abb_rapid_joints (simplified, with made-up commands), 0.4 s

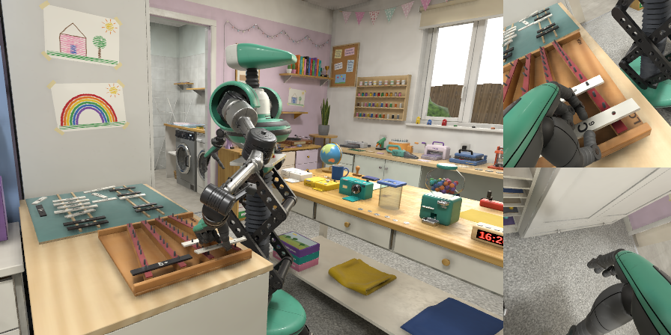R joints -15 8 0 138 0 -97 0, 316 -243 64, -24 -14 -96, 97 1 -24, 96, tips 15 -12 123, 21 106 124, 4 106 125, -13 107 122, -28 104 102. L joints -56 39 73 49 94 -111 -114, -111 621 45, -18 -26 -95, -80 59 -1, 8, tips 18 -31 106, 18 -63 107, 6 -45 62, -10 -42 56, -22 -42 51. Torso joints 321. Base. Camera -434 1376 442, 30 -93 -20, -95 -31 3
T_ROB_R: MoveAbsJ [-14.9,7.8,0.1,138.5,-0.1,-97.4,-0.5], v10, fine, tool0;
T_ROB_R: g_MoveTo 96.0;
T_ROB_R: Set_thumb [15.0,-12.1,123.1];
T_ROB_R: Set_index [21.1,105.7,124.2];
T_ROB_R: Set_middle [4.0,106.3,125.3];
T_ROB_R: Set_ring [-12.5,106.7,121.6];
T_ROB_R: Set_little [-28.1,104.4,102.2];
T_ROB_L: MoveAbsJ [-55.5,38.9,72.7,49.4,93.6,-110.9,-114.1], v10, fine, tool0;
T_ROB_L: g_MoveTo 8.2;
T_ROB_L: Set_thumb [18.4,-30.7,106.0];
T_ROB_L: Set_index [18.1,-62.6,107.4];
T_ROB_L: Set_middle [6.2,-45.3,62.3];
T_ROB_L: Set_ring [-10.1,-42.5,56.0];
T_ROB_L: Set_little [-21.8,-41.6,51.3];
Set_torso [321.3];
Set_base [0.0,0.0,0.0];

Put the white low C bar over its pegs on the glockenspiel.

T_ROB_R: MoveAbsJ [-14.8,7.8,-0.1,138.6,-0.3,-97.6,-0.4], v10, fine, tool0;
T_ROB_R: Set_thumb [14.9,-12.0,123.1];
T_ROB_L: MoveAbsJ [-54.4,39.4,71.5,47.6,93.1,-110.2,-115.2], v20, fine, tool0;
T_ROB_L: g_MoveTo 7.4;
T_ROB_L: Set_thumb [18.4,-30.5,106.2];
T_ROB_L: Set_index [18.3,-62.7,107.8];
T_ROB_L: Set_middle [6.3,-44.5,62.9];
T_ROB_L: Set_ring [-10.3,-42.7,55.6];
T_ROB_L: Set_little [-21.1,-40.7,52.1];
Set_base [0.1,0.0,0.0];
